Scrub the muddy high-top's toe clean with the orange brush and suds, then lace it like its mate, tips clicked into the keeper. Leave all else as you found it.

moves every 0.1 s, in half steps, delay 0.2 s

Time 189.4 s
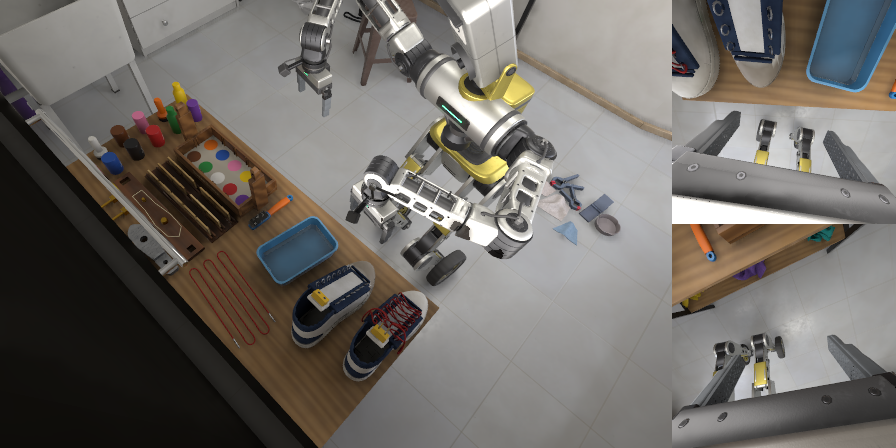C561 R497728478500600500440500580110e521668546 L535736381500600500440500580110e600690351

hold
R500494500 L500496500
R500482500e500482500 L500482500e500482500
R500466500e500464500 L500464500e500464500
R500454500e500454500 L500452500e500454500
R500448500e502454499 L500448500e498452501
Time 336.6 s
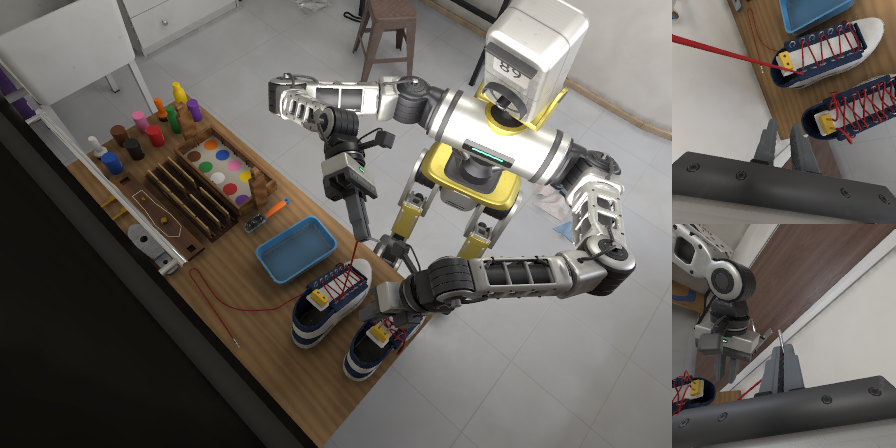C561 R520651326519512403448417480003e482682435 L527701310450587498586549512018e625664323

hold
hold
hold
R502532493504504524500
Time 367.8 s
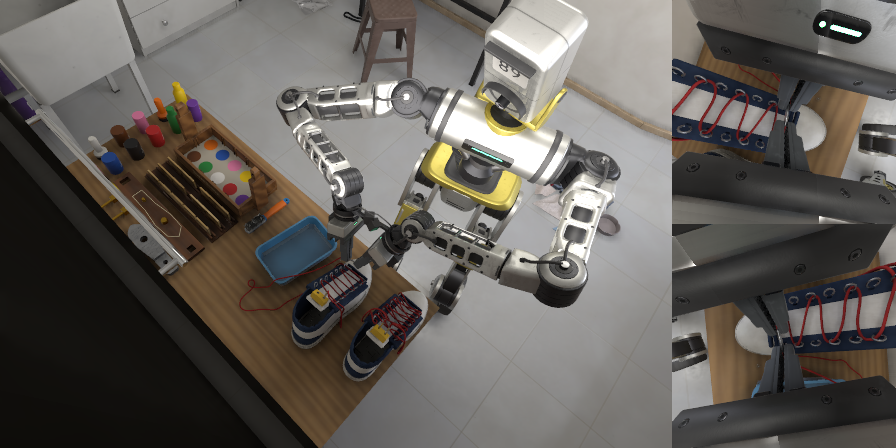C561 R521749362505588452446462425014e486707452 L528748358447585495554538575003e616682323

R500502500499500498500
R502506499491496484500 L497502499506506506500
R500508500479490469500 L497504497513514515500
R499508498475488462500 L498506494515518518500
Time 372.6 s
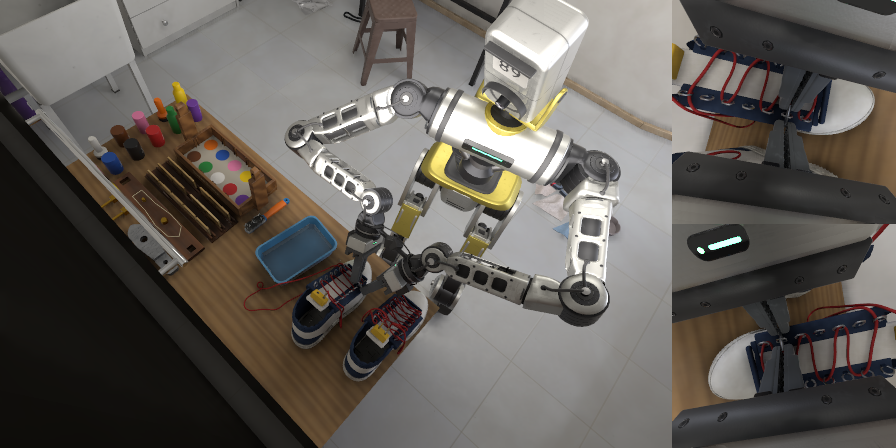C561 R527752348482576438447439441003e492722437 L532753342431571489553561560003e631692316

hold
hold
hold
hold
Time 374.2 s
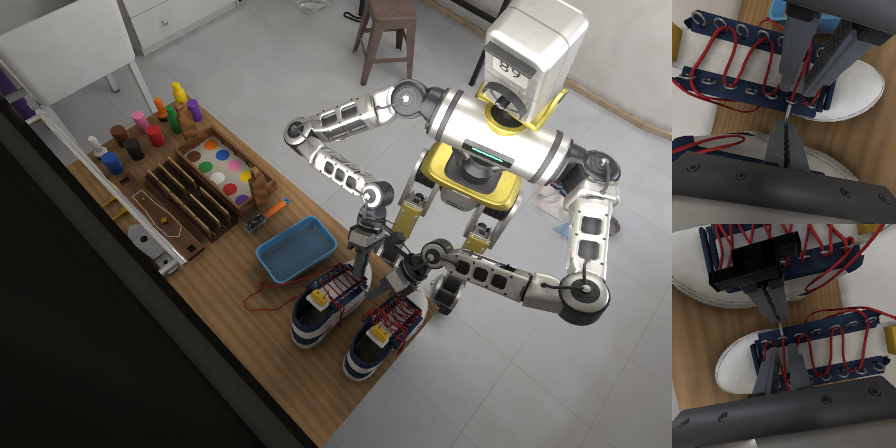C561 R529749350486575436447440440013e491721440 L536753338439576476552561560003e629689317

R525498481484484484500 L515486501494494496500
R520500483489486487500 L511482513
R510502486 L508480518
R505504490 L505484515
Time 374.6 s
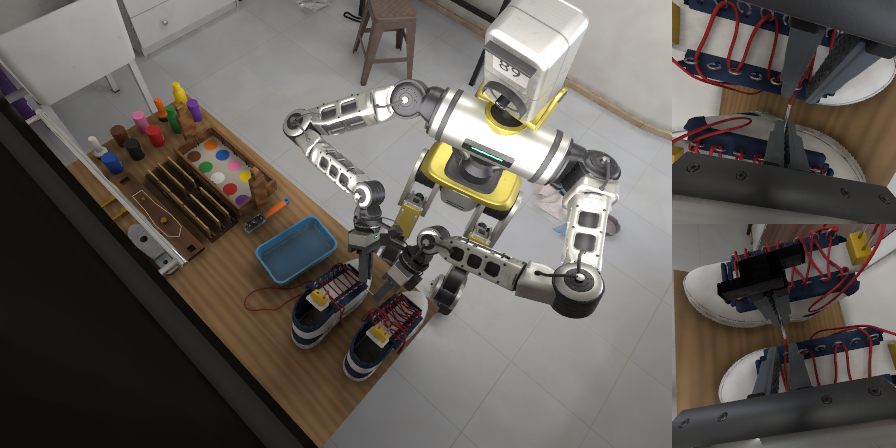C561 R534748347503569427447439441013e490719445 L540751336450579464552561560003e624684318

L501492508
hold
hold
hold
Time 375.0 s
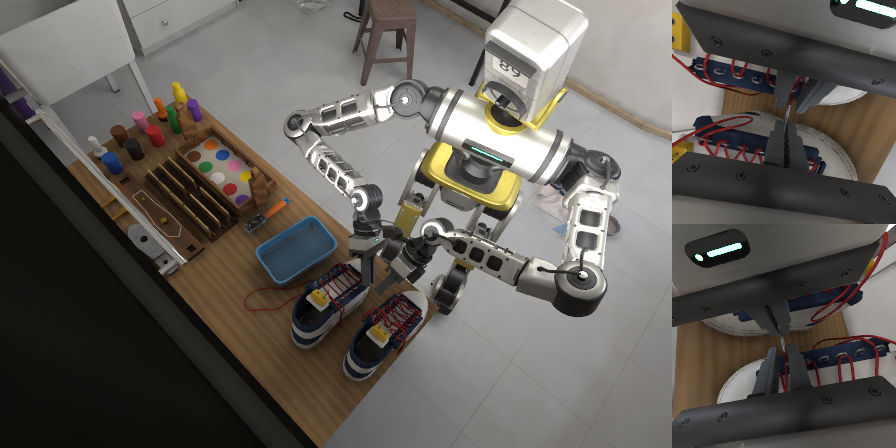C561 R535749345507567426447440440013e491720445 L541748339450578464552561559003e624683319

hold
hold
R500500500500500500487
hold
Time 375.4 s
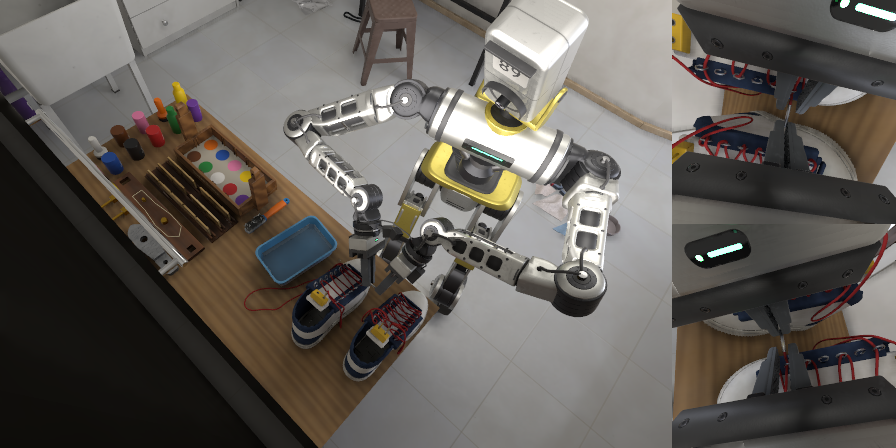C561 R535749345507567426447440440013e491720445 L541748339450578464552561559003e624682319

L500500500500500500515
hold
hold
hold
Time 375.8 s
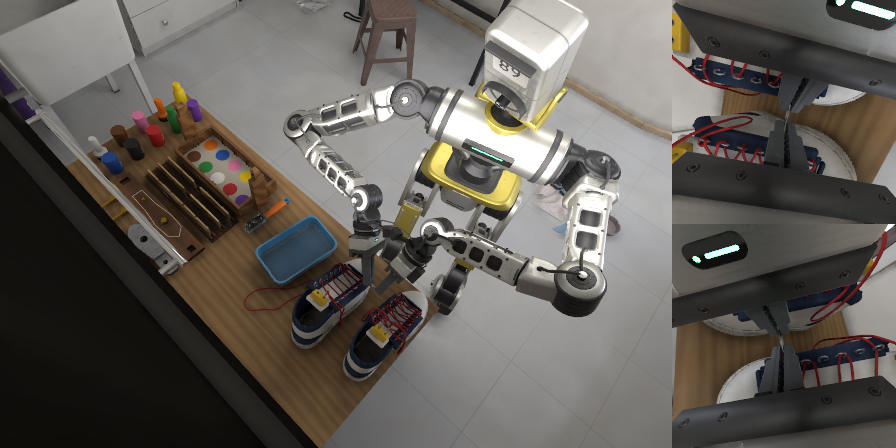C561 R535749345507567426447440440003e491720445 L541748340450579464553561559007e624683319

R500498500
R493476511498500501500 L505492503
R483444525496500499500 L513480508
R458422520496500499500 L517472513
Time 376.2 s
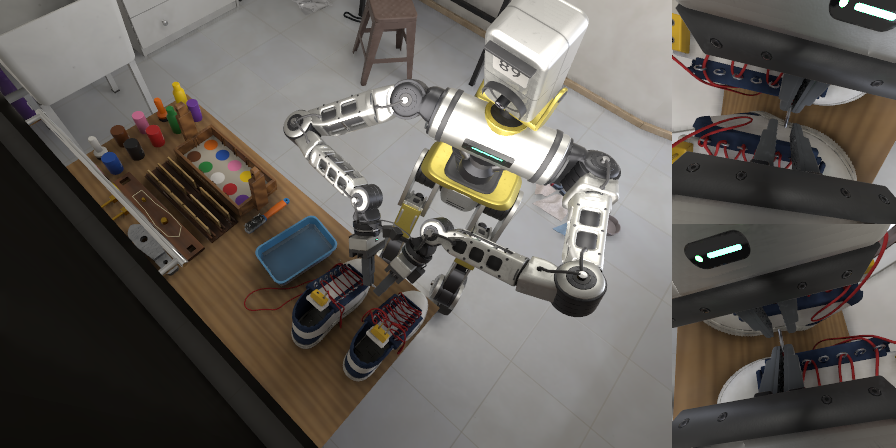C561 R535749345507567426447440440003e491720444 L541748340450579464553561559018e624683319

R430410504493500498500 L517472513
R411404492489500499500 L511482507
R406402491489500499500 L506494504
R423394504484498497500
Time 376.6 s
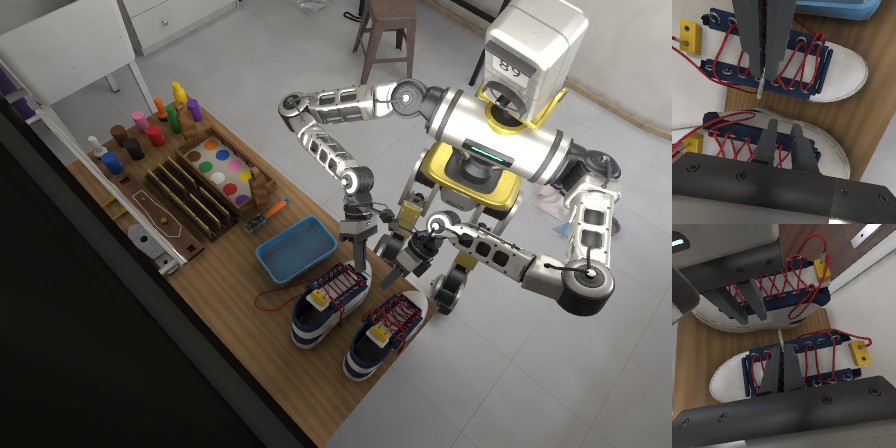C561 R526733348508564424447438442003e487708452 L544743342449578464552561559018e626680318

R448382521476498497500
R463374533470498497500
R470372537469496496500
R474372542469496496500
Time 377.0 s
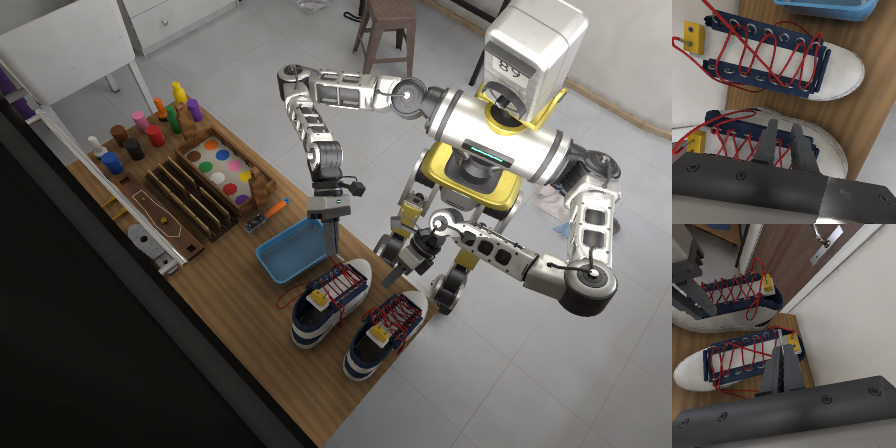C561 R510710349509554416446432450003e486694463 L545742342450579464553561559018e626679318

R478372547470494497500e543440572
R481374551470494499500e542464564
R483374552470492497500e535488549
R480374549473494501500e523500530
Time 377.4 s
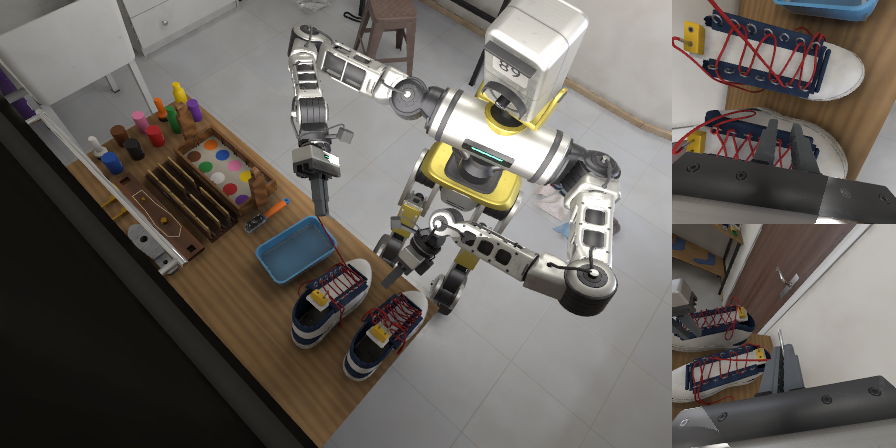C561 R504682358513533407446423465003e494679480 L545742342450579464553561559018e626679318

R477376545476494504500e508508510
R471374539479496507500
R467374534482498510500
R464374531485500513500
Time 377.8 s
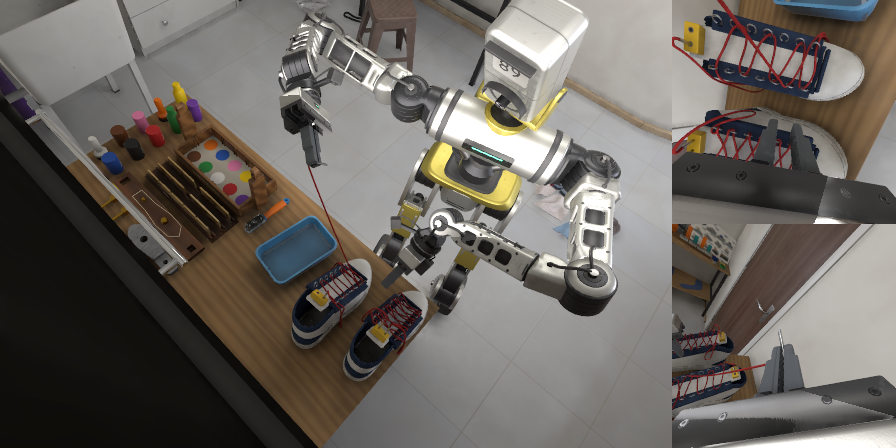C561 R499654369516514402448417479003e499678487 L545742342450579464553561559018e626679318

R464374531485500513500
R461374530484500514500
R459374530484502514500e454488368 Le502500499
R463380529485502511500e476456390
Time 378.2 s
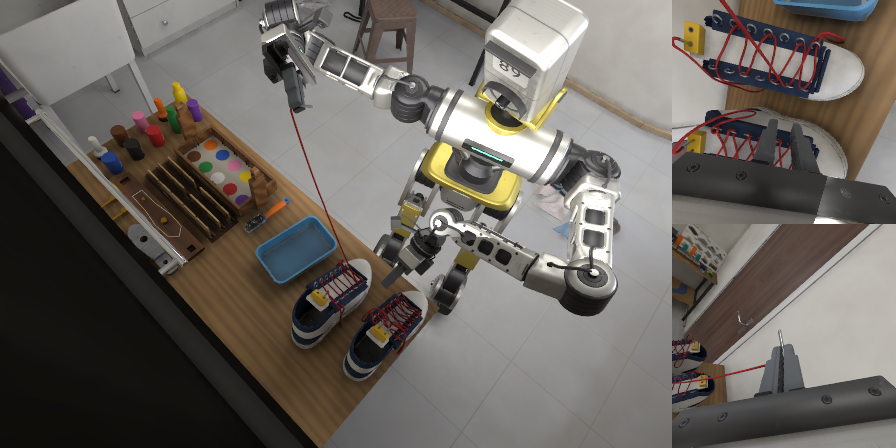C561 R492627377517504402456411489003e490682474 L545742342450579464553561559018e626679318

R469388527485502511500e493436420
R473408521489500510500
R478426518490500509500
R487454511
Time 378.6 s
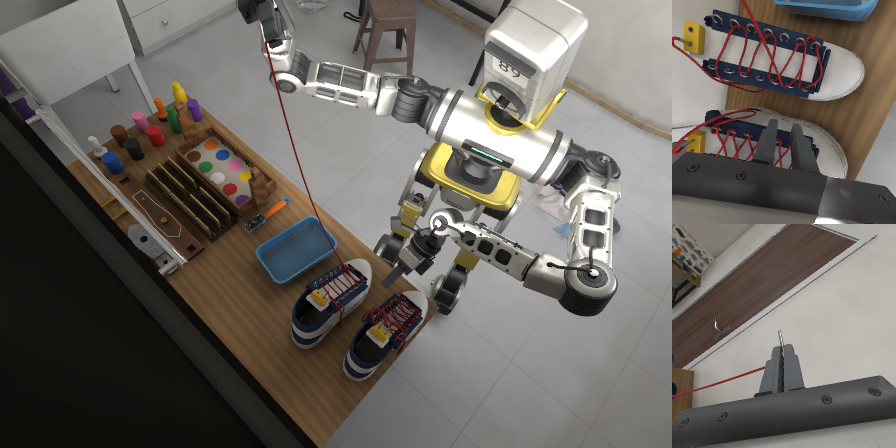C561 R484601383517494402465406500003e484675449 L545742342450579464553561559018e626679318

R495482504
hold
hold
hold
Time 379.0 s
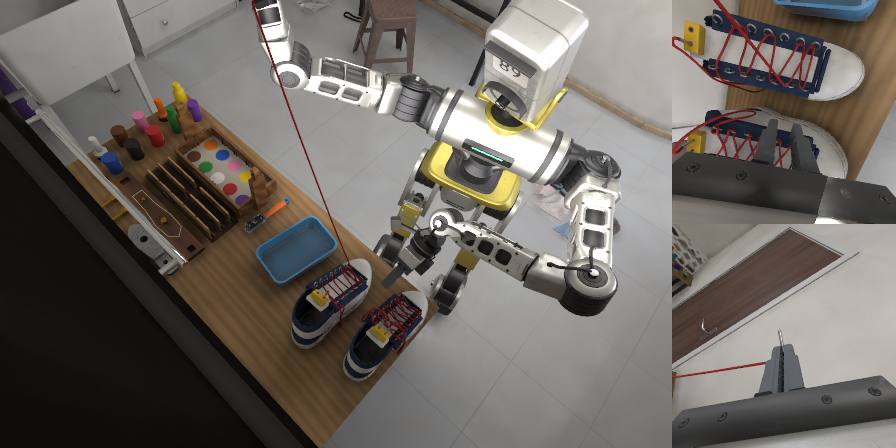C561 R481590386518491402469405503003e485666443 L545742342450579464553561559018e626679318

hold
hold
hold
hold
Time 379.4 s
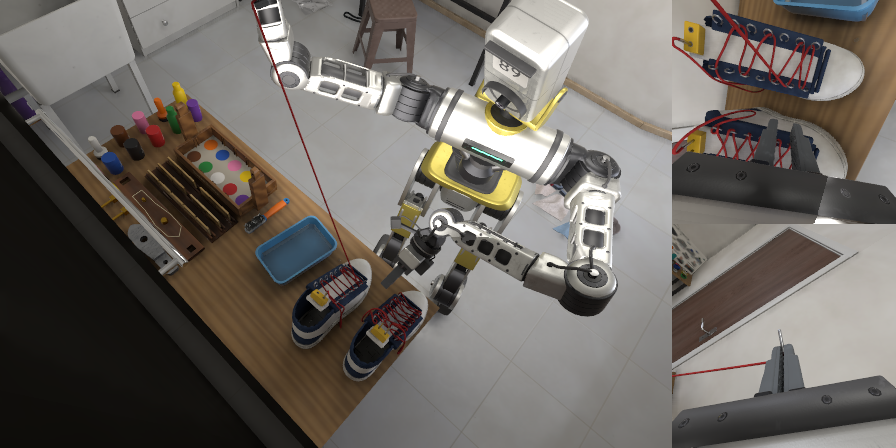C561 R481590386517491402469405504003e485666443 L545742342450579464553561559018e626679318

hold
hold
hold
hold
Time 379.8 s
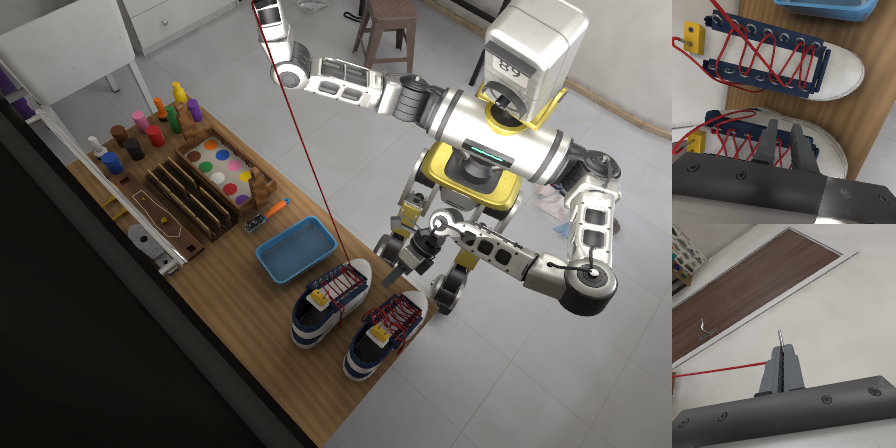C561 R481590386517491402469405504003e485666443 L545742342450579464553561559018e626679318

hold
hold
hold
hold
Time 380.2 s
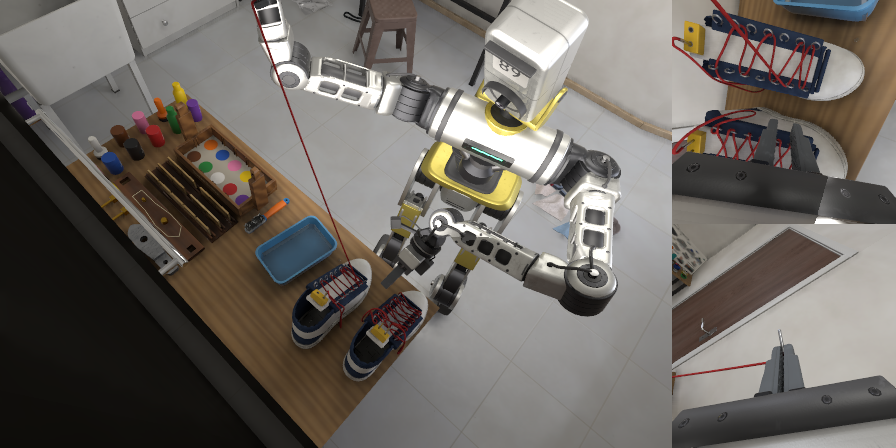C561 R481590386517491402469405504003e485666443 L545742342450579464553561559018e626679318

hold
hold
hold
R501546497505500496500
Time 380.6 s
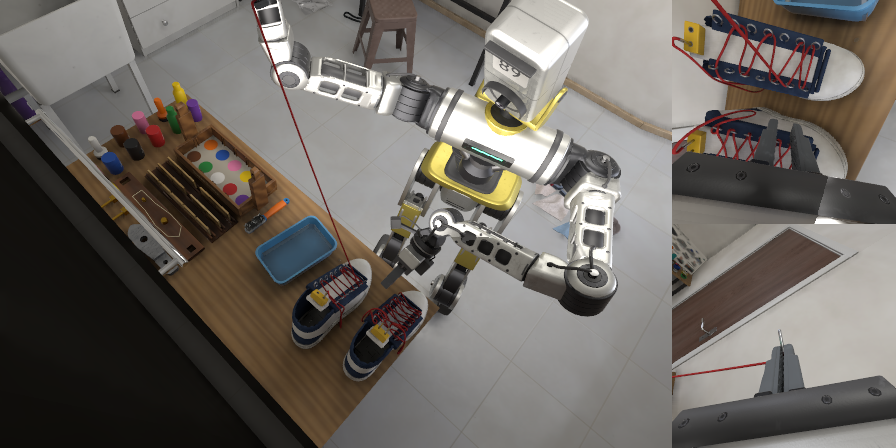C561 R480590386517491402469405504003e485666443 L545742342450579464553561559018e626679318

R504594494510500491500
R504616494513500487500e499580585
R510614492515500487500e514560605
R520612479515500489500e530534616
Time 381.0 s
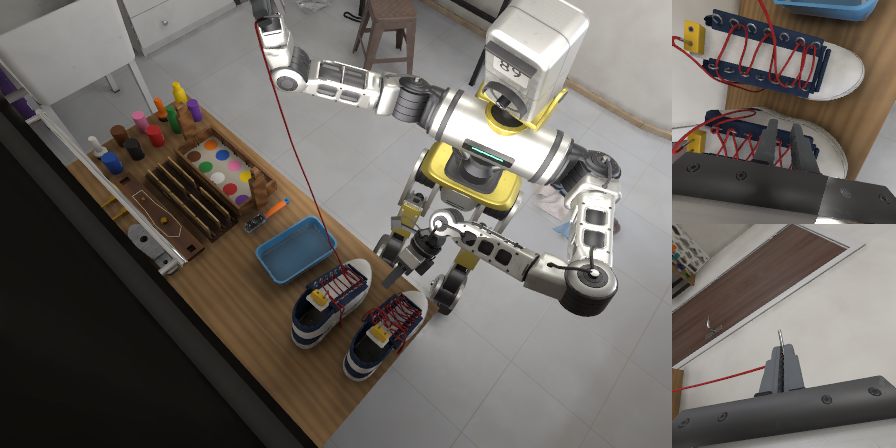C561 R481603385516494402464407500003e484679454 L545742342450579464553561559018e626679318

R528612463515498489500e550498625
R530616450515498489500e556474606
R532618445515500487500e545470573
R534620443515500487500e528482539
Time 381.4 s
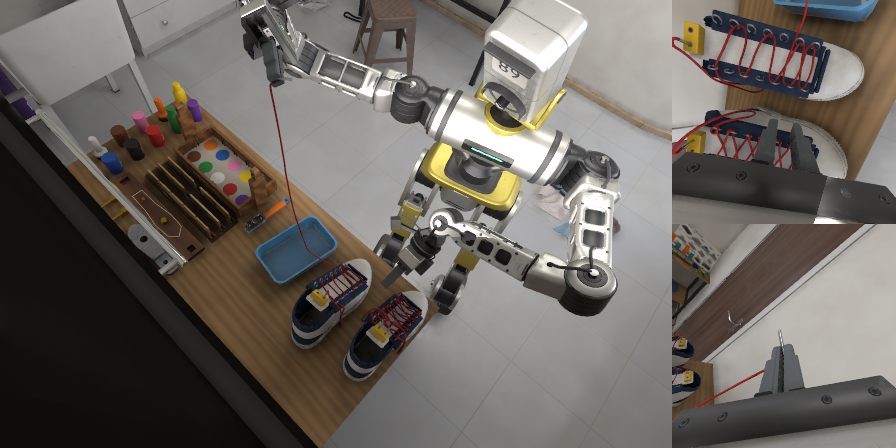C561 R485625380516502401457410491003e490682474 L545742342450579464553561559018e626679318

R530618446515500489500e511492513
R513622449520502491500e499496498
R493626454524502496500e489502487
R478630459525504500500
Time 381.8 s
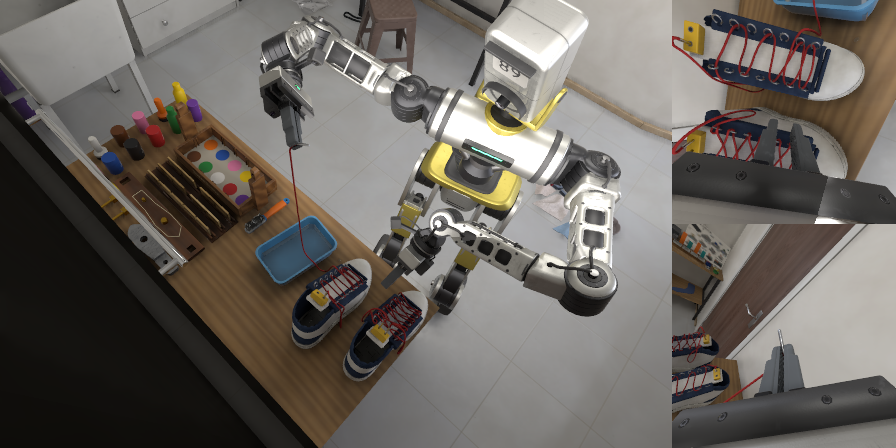C561 R492650368517511402449416481003e497678484 L545742342450579464553561559018e626679318

R470630461528504501500
R468630462528504503500
R467630463528504503500
R467630465528506503500
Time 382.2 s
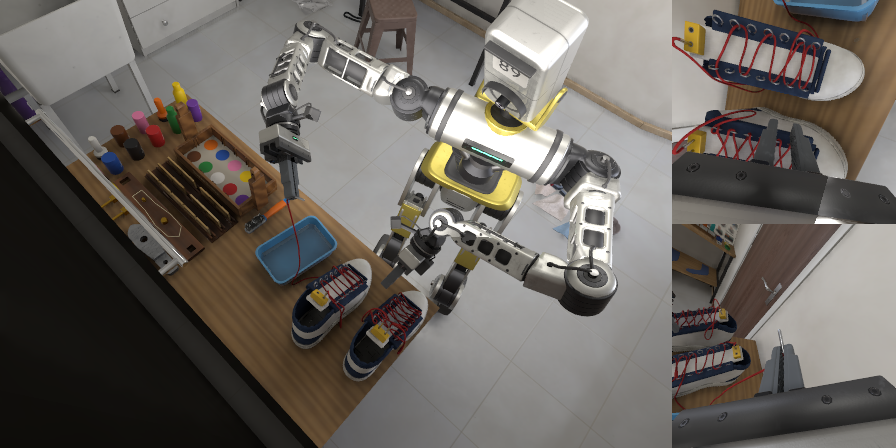C561 R489678359515529406447422467003e493680480 L545742342450579464553561559018e626679318

R467630465528506503500
R467628465528506503500
R470628466528504503500 L496500501
R479620475526504502500 L469498514499498498500
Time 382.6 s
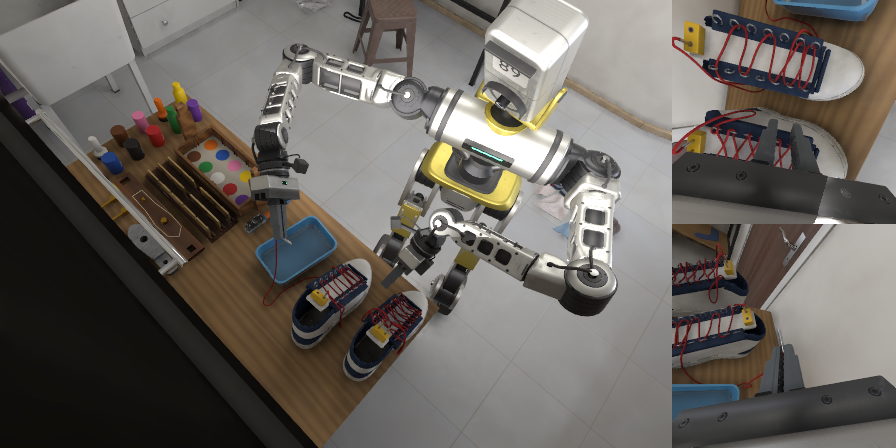C561 R482707351511549413448429453003e488689469 L545742342450579464553561559018e626679318

R494608489522504501500 L437496532499496496500e428494537
R531580523512500498500 L421494541496496495500
R570554559501496497500 L421496541496496495510
R588538576497496497500 L430504530497498497500
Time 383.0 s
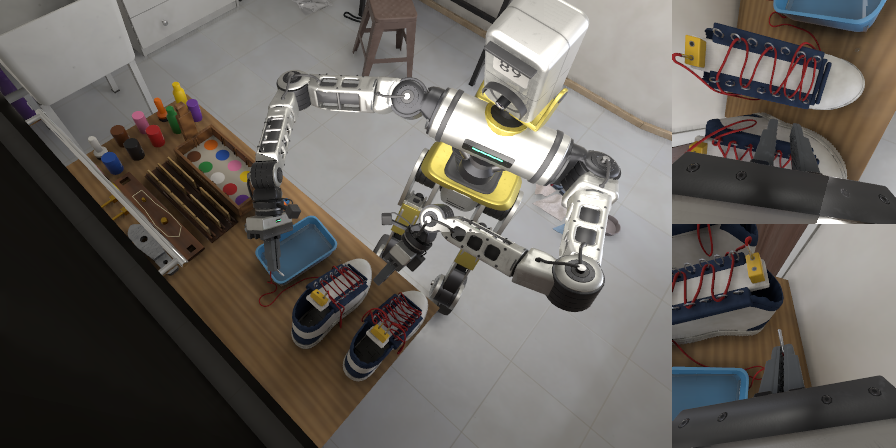C561 R477733345508564424447438442003e486700458 L538742345451579463553560560018e618679322

R592536575496496495500 L439516518497498499500
R581534555496496495500 L462516506
R570532534496496495500 L488506502500500500500
R551528496 L499500498
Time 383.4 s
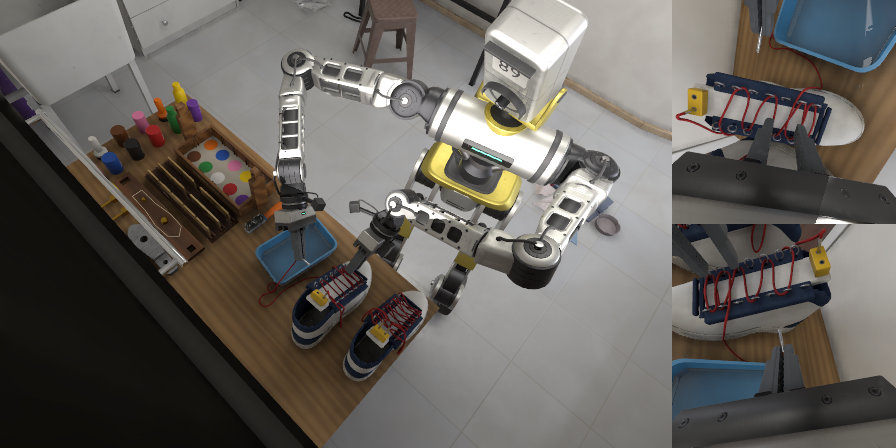C561 R494743360511564424447439441003e489691472 L522743352455580460553560560028e603681332

R530522465
R512514467
R502504487
hold
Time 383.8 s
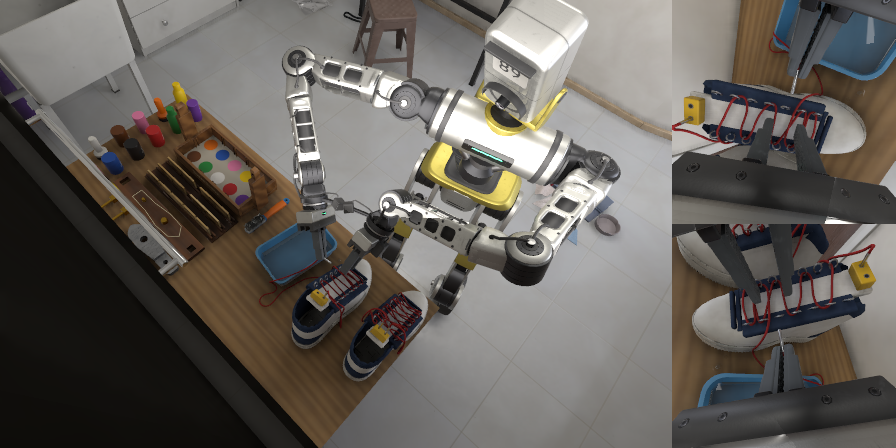C561 R506749360514562423447439441003e489693471 L521743352455580460553560560028e602682333

hold
L500500500
hold
R501500497 L499502498500500500487
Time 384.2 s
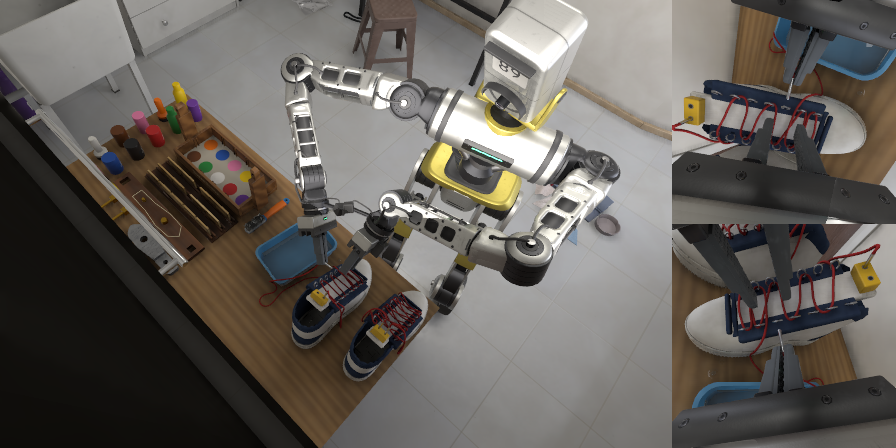C561 R506750359514562423447439441003e488695469 L521744352455580460553560560028e602682333

R503502497503498501500 L496506495
R504502494 L494510494500502500500
R504502494501500502500 L494512496501502502500
R508500493 L494512494
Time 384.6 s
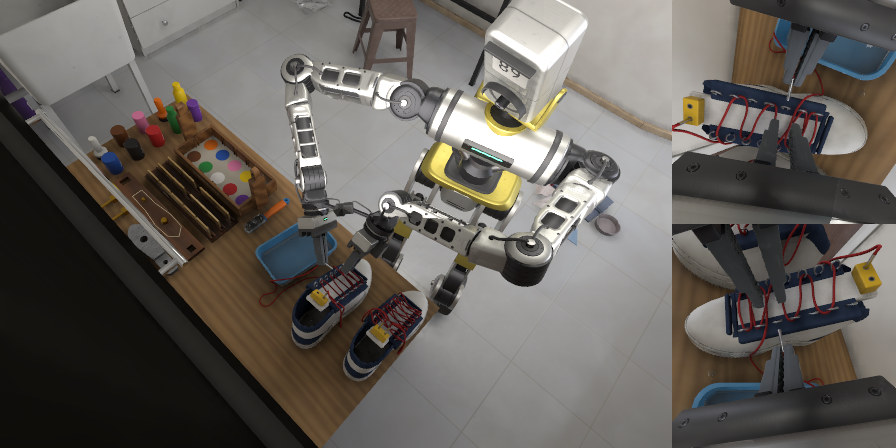C561 R506750358514563424447440440003e488696469 L520744351455580460553560560015e602683333

R515500489 L493512492
R520498483 L494512494
R522498482 L494512494
R516498486 L494508496
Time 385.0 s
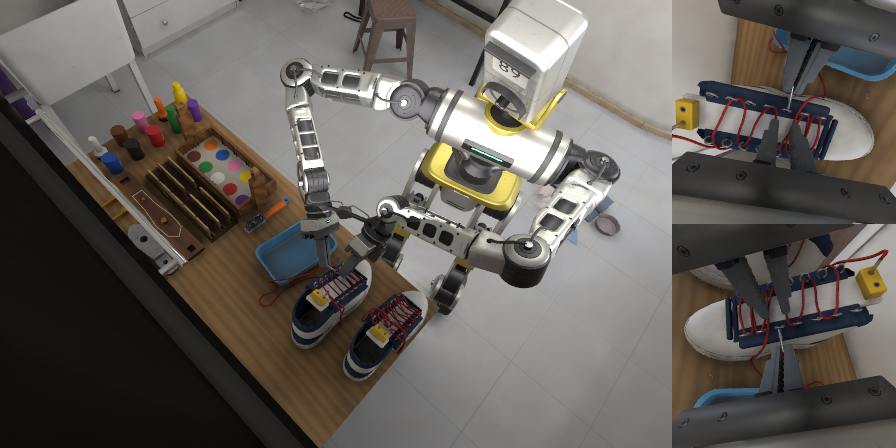C561 R508750357514563424448439440003e488698467 L519747350454579460553560559015e602684333

L497504499
hold
hold
R502502499 L499500498500500500485
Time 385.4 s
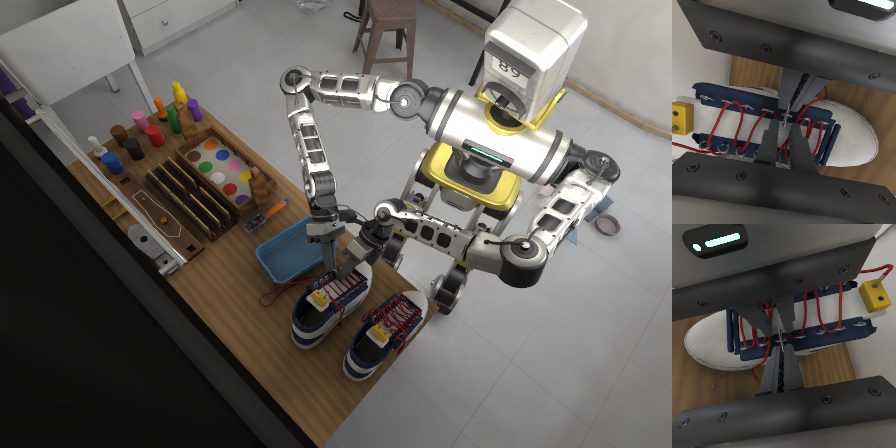C561 R511749354513563424448439440003e488701465 L518748349454579460553560559015e602685333

hold
hold
hold
hold
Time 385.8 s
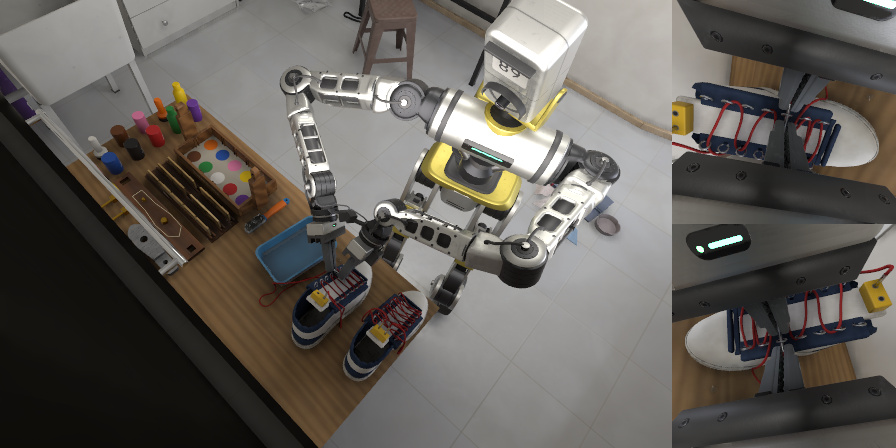C561 R512750354513563424448439440003e488701465 L518748349454579460553560559003e602685333

hold
R501500497502500499510
hold
hold
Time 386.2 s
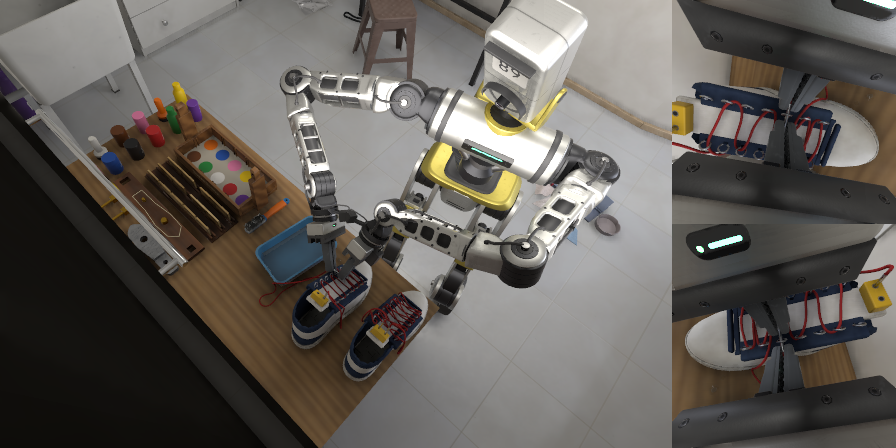C561 R512750354513563424448439440003e488701465 L518748349454579460553560559003e602685333

hold
R500500500 L502500499
R503492508 L510500492
R505480515 L522498482
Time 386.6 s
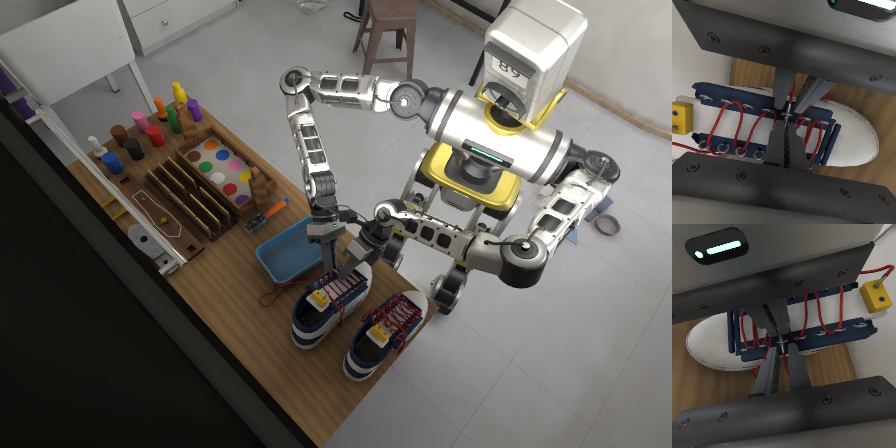C561 R512749354514564424448440440013e488702465 L518748349454579460553560559003e602685333

R515474514 L527496479
R527474504501500502500 L525496479
R527482493 L518498485e513486489
R525492485501502502500 L511496494e510488492
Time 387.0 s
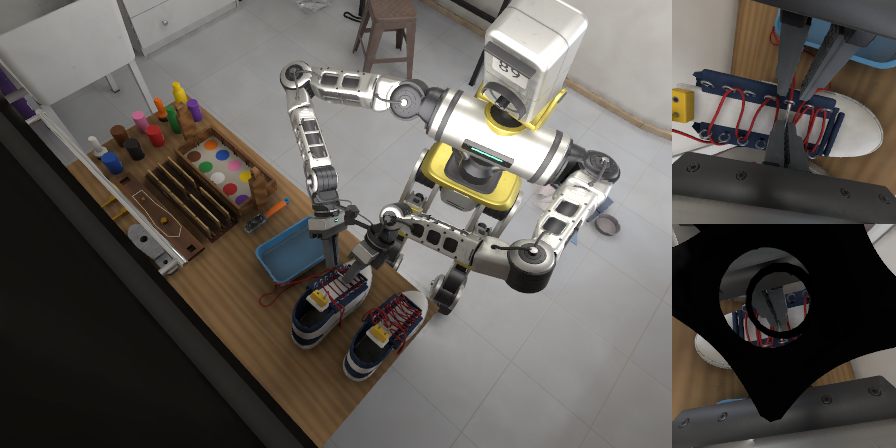C561 R513746356514564424448440440013e488699467 L522748346454579460553561559003e605685330

R520498483501502502500 L509490501501502502500
R516500484501502502500 L509486508503504503500
R510502486e498512480 L508482510504506505500
R507504489501500502500 L506482513504504505500
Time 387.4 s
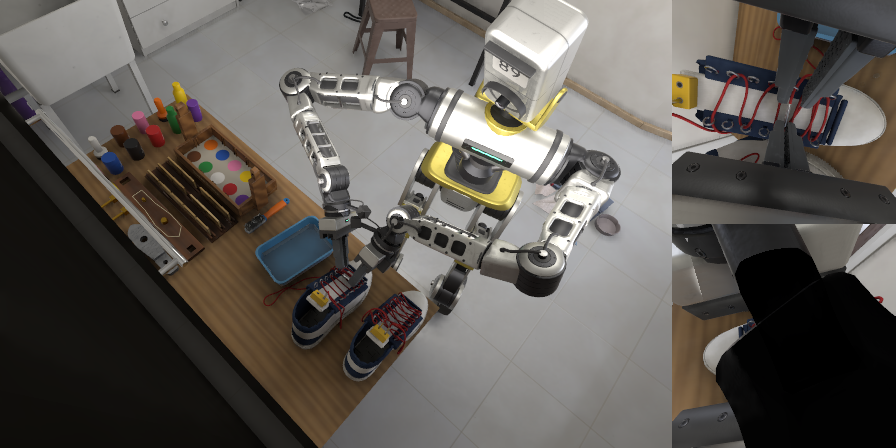C561 R519744354512564424448439440013e487703463 L525747345453579461553561559003e608683328

R503504495 L505488509503502503500
hold
hold
R500500500
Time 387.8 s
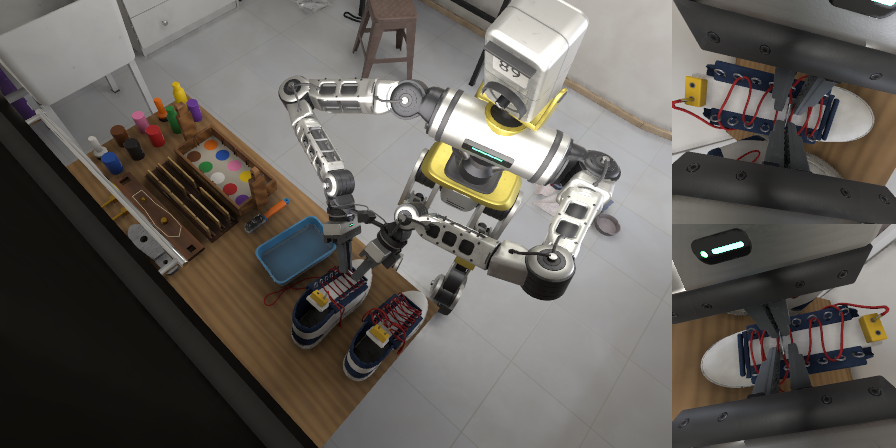C561 R521744351511565425448439440013e487705460 L526743347449579464553561559003e611681326

hold
hold
hold
R500500500500500500487
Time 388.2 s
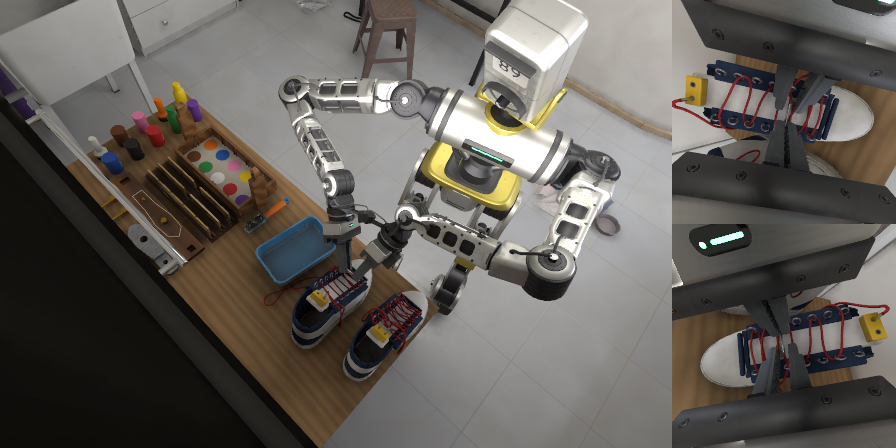C561 R520744352511565425448439440013e487705460 L526743347449579465553561559003e611681326

hold
hold
hold
L500500500500500500525
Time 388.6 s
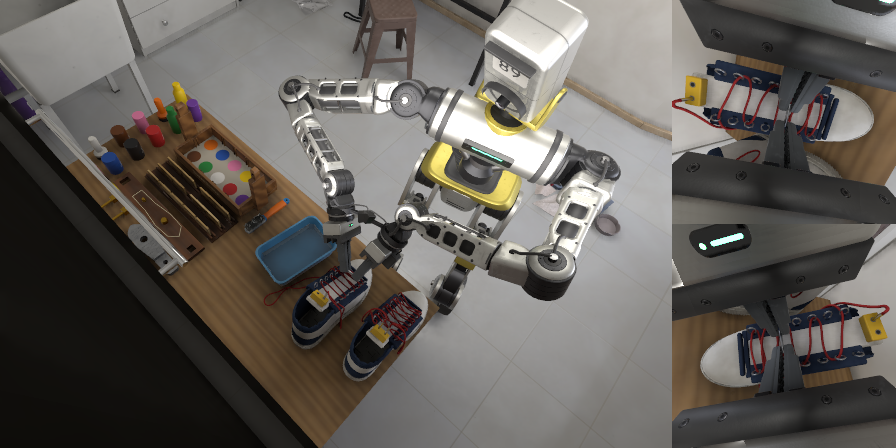C561 R520744352511565425448439440003e487705460 L526743347449579465553561559003e611681326

hold
hold
hold
L504498494503504501500
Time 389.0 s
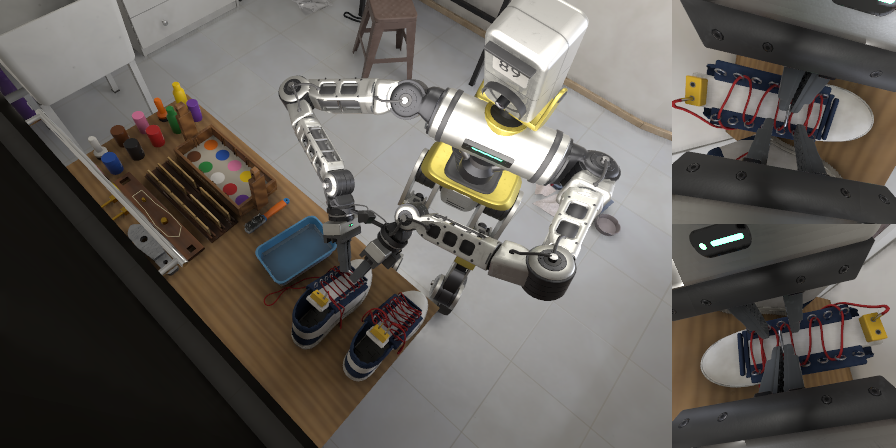C561 R520744352511565425448439440003e487705460 L526743347449579465553561559028e611681326

L517492475509510508500
R499500496503502501500 L527488455516518516500
R496500489509510508500 L518494446523526524500
R492498482513516515500 L505498450523526526500
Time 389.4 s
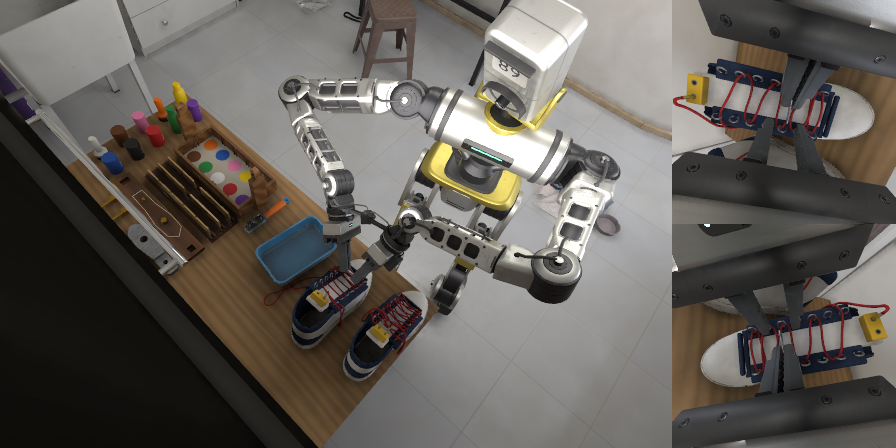C561 R520744352511565425448439440003e487705460 L528743345447578469554560559028e615681323

R489496480516520518500 L498498469514516516500
R487496481516520518500 L499498492
R487496481516520518500
R491496484513518515500
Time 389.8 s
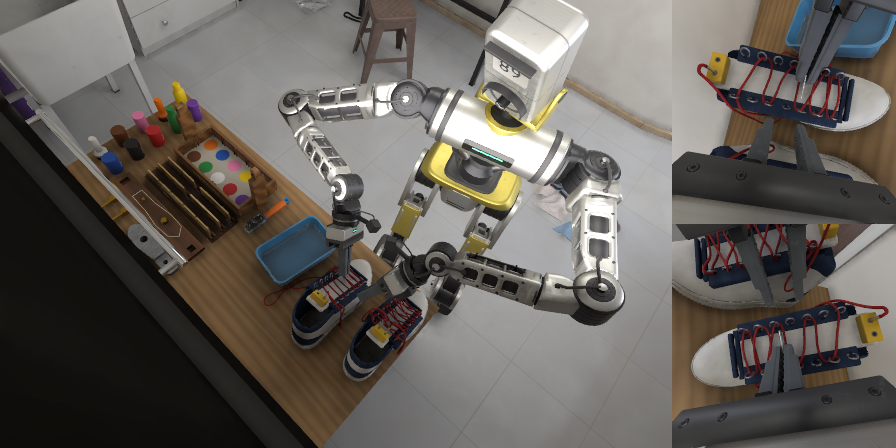C561 R519744348495573431447440440003e487712447 L530742335431572490554560559028e634686315

R495498491507510508500
hold
hold
hold
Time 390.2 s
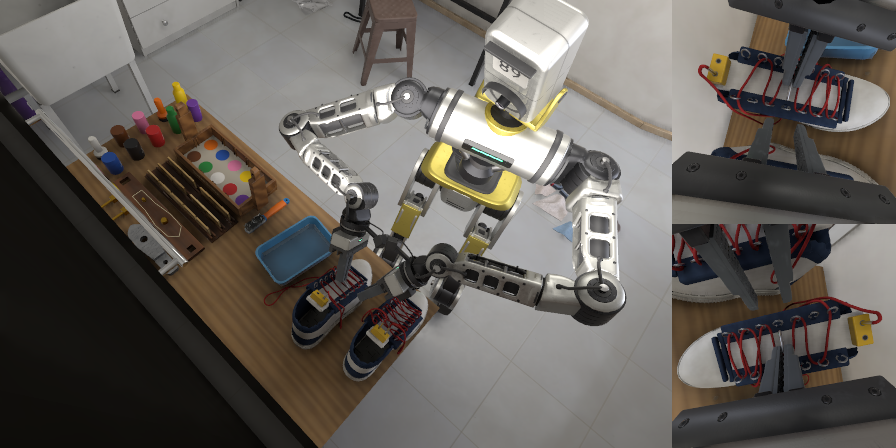C561 R517743345482577438447440441003e488715439 L530742335431572489554560559028e634686315

R502502499501500502500 L491508499500498500487
R505504496 L485516499
R509506489 L485518499
R513506483 L487514498
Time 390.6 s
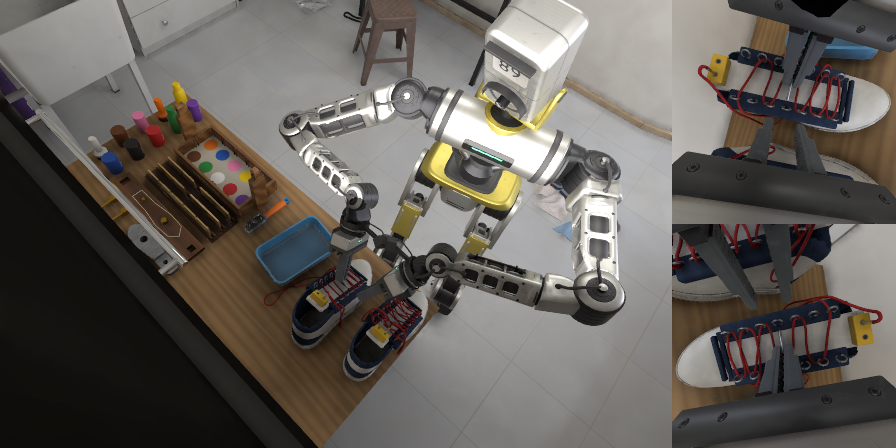C561 R517743345482577438447439441003e488715438 L530742335431572489553560559028e633686315

R516506480 L489510497
R516506480 L489510497
R511504488
hold
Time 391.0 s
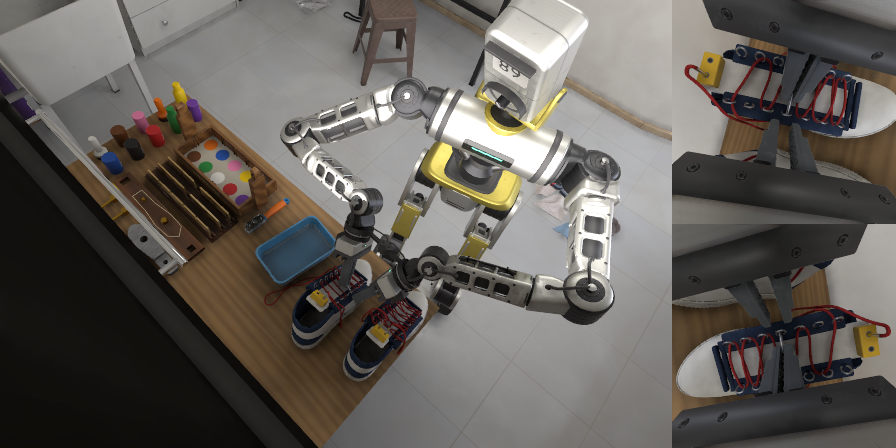C561 R520745342482577438447439441003e490718434 L527745334431572489553560559015e630688316

hold
L500502500500500500485
Le496496501
hold
